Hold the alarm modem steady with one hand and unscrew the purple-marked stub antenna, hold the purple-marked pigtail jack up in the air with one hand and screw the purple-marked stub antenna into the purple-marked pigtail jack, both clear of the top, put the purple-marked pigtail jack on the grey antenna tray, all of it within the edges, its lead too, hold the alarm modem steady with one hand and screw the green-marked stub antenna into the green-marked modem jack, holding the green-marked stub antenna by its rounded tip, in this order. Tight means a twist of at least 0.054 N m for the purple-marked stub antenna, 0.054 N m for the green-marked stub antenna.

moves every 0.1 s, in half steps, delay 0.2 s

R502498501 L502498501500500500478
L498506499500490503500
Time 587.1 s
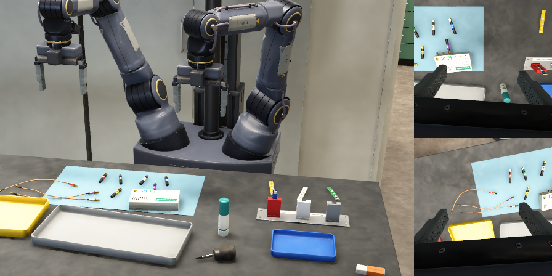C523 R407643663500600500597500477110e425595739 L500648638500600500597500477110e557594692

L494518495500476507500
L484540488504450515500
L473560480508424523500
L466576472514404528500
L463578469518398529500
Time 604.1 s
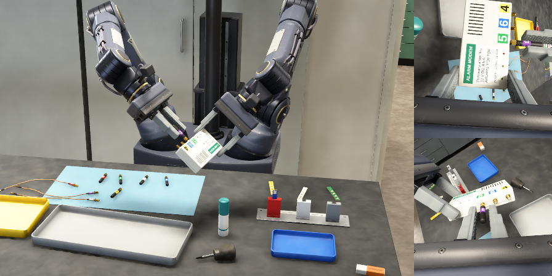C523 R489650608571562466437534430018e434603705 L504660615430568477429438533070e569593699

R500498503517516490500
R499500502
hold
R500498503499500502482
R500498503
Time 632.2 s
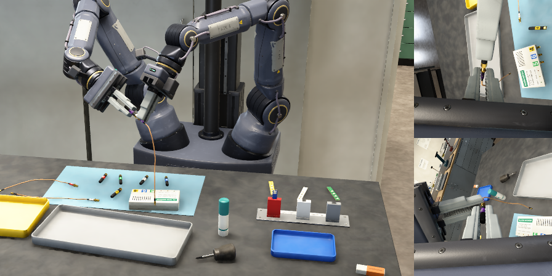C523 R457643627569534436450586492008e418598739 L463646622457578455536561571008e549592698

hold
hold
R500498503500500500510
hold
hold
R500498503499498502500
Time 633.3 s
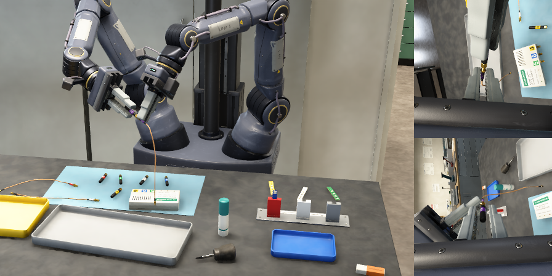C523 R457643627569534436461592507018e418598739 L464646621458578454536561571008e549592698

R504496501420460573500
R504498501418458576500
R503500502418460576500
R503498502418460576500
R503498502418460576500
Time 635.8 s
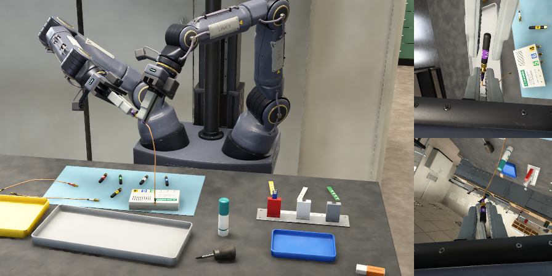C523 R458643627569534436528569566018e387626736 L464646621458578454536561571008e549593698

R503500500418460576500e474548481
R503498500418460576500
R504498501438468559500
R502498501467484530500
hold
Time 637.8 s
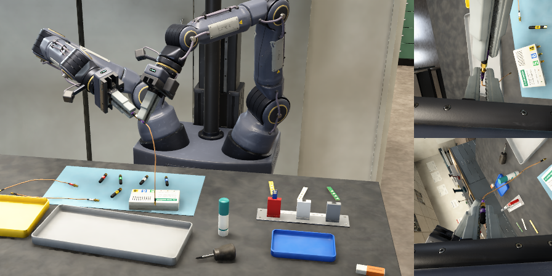C523 R458644627569534436509584554008e386628736 L464647621458578454536561571008e549592698

R503498502582540424500
R503500502583542423500
R505500504585542424500
R505498504584540425500
R505498504581540426500
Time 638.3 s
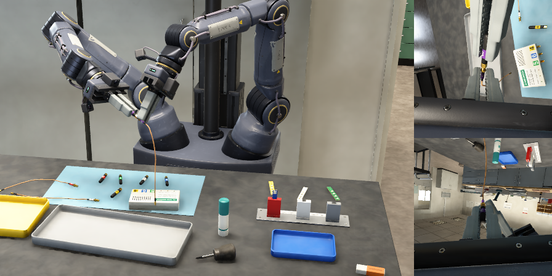C523 R458644627569534436569499573008e395616739 L464647621458578454536561571008e549592698

R505498504582540424500
R505498504583542423500
R503498502582540424500
R503498502583540423500
R503498502582540424500
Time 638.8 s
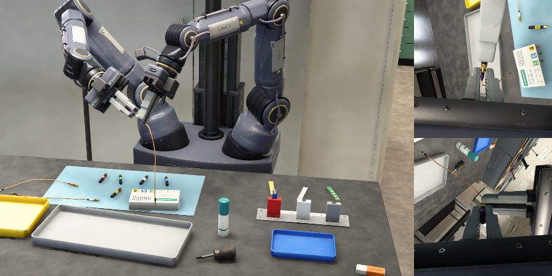C523 R458644627568534435552415511008e405606740 L464646621458578454536561571008e549592698

R503498502582540424500
R503498502582540424500
R503498502583540423500
R503498502583540423500
R504498501583540423500
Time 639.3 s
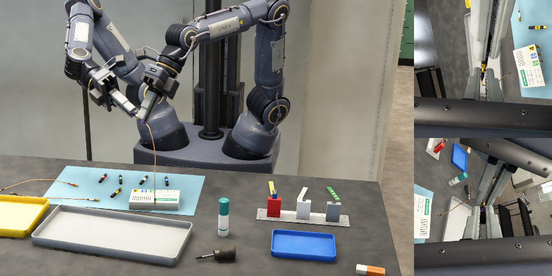C523 R458643627569534436478425437008e412602740 L464646621458578454536561571008e549592698

R502498501583540423500
R502498501582540424500
R502498501582540424500
R502500501582540424500
R502500501583542423500
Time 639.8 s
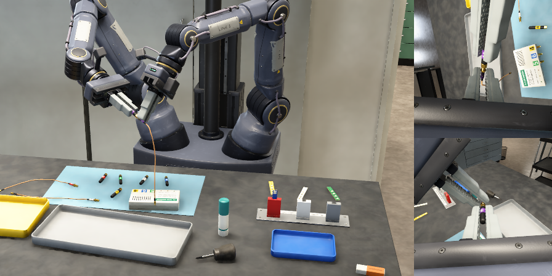C523 R458643626569534436428517432008e416599739 L464646621458578454535561571008e549592698

R502500501583542423500
R502498501583540423500
R502500501583540423500
R502500501565532441500
R502500501532516471500
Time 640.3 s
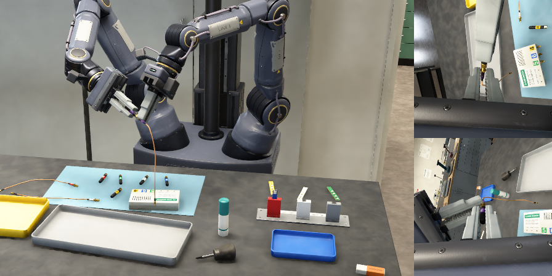C523 R458644626569534436458591503008e418598738 L464646621458578454535561571008e549592698

hold
hold
R502498501499500502510
hold
hold
hold
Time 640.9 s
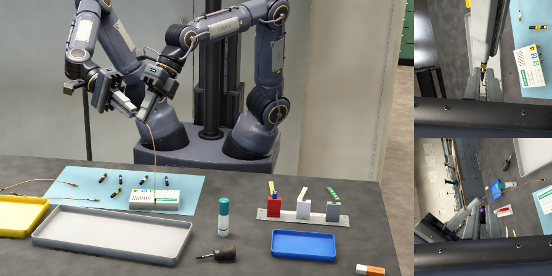C523 R458644626569534436471594518008e419598738 L464646621458578454536561571008e549592698

hold
hold
R503498502495496506500
R503498502466482532500e490506500
R503498502434468561500
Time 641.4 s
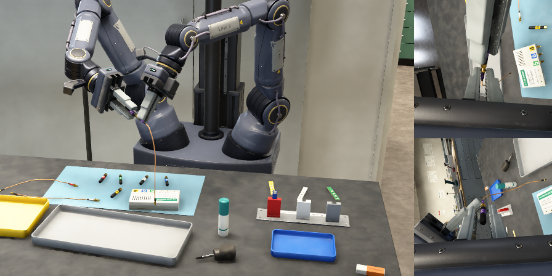C523 R458644626569534436469594517018e419598738 L464646621458578454536561571008e549592698

R500498503419460574500
R503498502417458577500
R503498502415458579500
R503498502415458579500
R503498502417458577500
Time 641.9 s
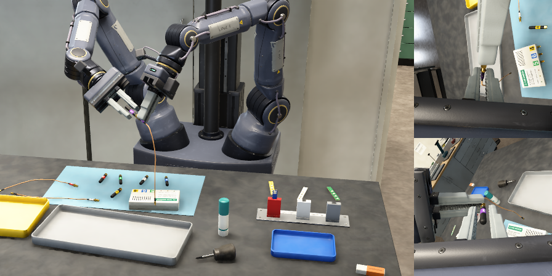C523 R458644626569534436428543446018e416599739 L464646621458578454536561571008e549593698

R503500502415458579500e482510501
R500500503417458577500
R500500503415458579500
R503498502417458577500
R503498502415456579500
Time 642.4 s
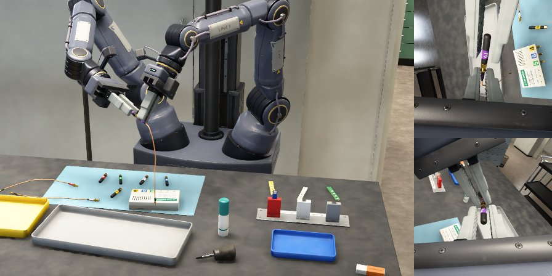C523 R458644627568535436460444427018e413601739 L464646621458578454536561571008e549593698

R502498501414456578500
R500500503414458578500
R502500504417460577500e472520501
R503498502414458581500
R502498501417458577500
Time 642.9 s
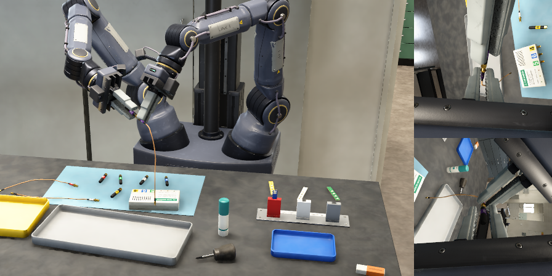C523 R459644627569534436538408491018e407605740 L464646621458578454536561571008e549592698

R502500501418458576500
R502500501415458579500
R502498501415458579500
R503498502417458577500
R502498501417458577500
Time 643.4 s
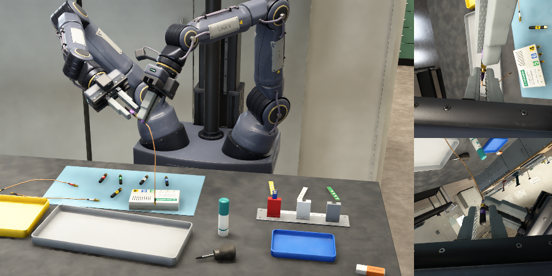C523 R459644627569534436572476565018e398613739 L464646621458578454536561571008e549592698

R502498501417460577500
R502498501417460577500
R503498502418458576500
R502498501418458576500
R502498501417460577500
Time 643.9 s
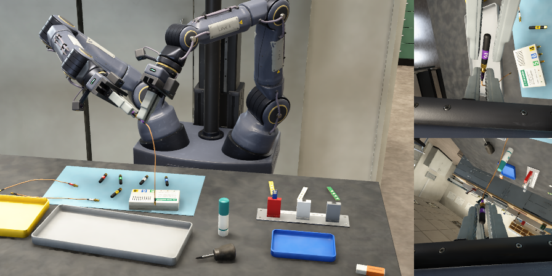C523 R458644627569534436524572565018e389624737 L464646621458578454536561571008e549592698

R503500502415458579500
R505500504417458577500
R503498502421462571500
R502498501452476544500
R502498501482492517500
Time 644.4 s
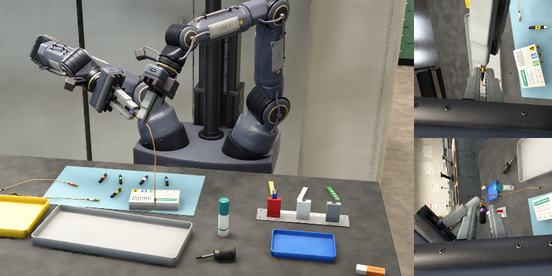C523 R458644627569534436450586493018e381638732 L464646621458578454536561571008e549592698

hold
hold
R503498502501500498482
hold
hold
hold
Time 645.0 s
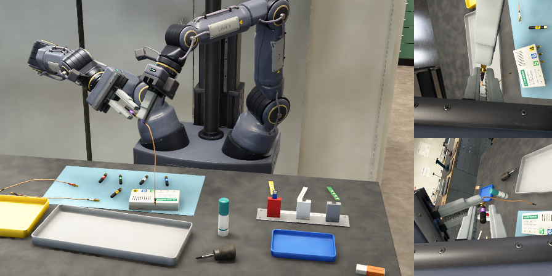C523 R458644627569534436444582484018e381639731 L464646621458578454536561571008e549592698

hold
hold
R502498501505502496500
R503498502533516470500
R503498502565532441500
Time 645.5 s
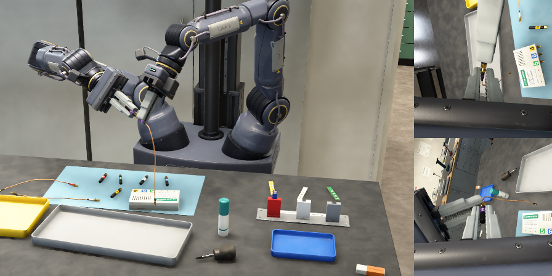C523 R458644627569534436445582485008e381639731 L464646621458578454536561571008e549592698

R503498502581540426500
R503498502582542424500
R503498502583542423500e532444517
R503498502583540423500
R503498502583540423500
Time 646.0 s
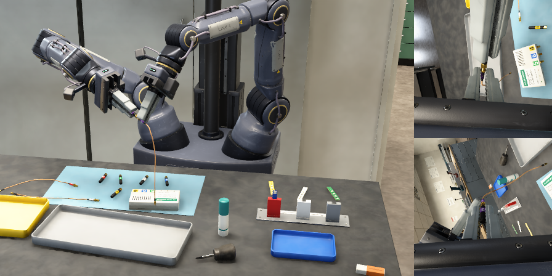C523 R458644627569534436502587549008e387627736 L464646621458578454536561571008e549592698

R503498502585542424500
R503498502585542424500
R503498502582540424500
R502498501581540426500
R502498501583540423500
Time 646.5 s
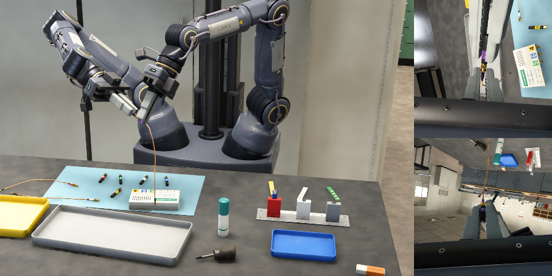C523 R458643626568534436566507574008e396615739 L464646621458578454536561571008e549592698

R503498502582540424500
R502498501582542424500
R503498502583542423500
R503500502582540424500
R502500501581540426500
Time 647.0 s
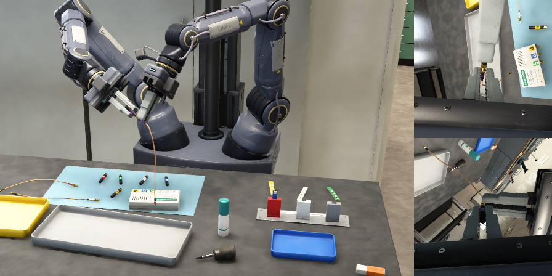C523 R458643626568534436556419517008e406606739 L464646621458578454536561571008e549592698

R502498501582540424500
R502498504582542424500
R502500504582542424500
R503500502581542423500
R502500501582542421500
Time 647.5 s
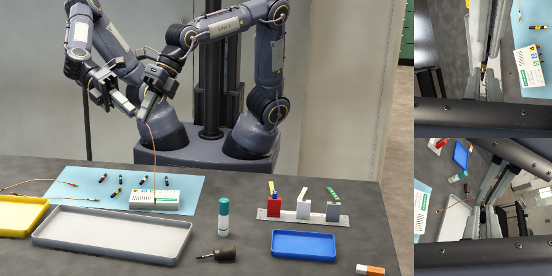C523 R458644626568535436485421441008e413601739 L464646621458578454536561571008e549592698

R502498501582540424500
R502498504582540424500
R503498502583542423500
R503498502583542423500
R502498501582540424500
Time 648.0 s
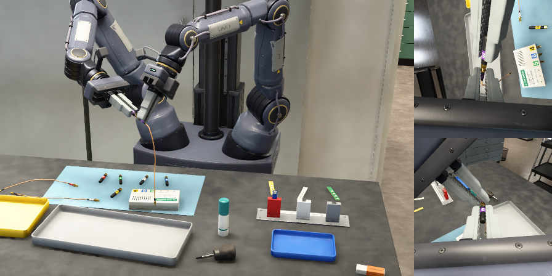C523 R458644626569534436429510430008e416599739 L464646621458578454536561571008e549592698

R502498504577538428500
R502498504549526455500
hold
R502498501505502496500
R502498501501500498500
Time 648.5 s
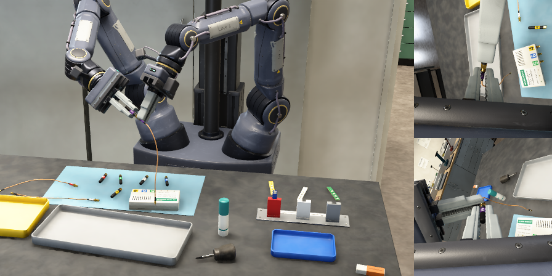C523 R459644627568534436441577478008e418598739 L464646621458579455536560571007e549592698

hold
hold
hold
R502498501500500500515
hold
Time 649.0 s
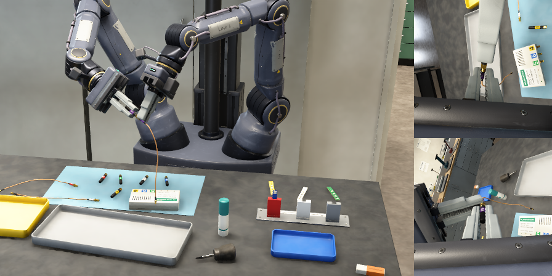C523 R459644627569534436441578479008e418598738 L464646621458578455536560571007e549592698

hold
hold
hold
hold
hold
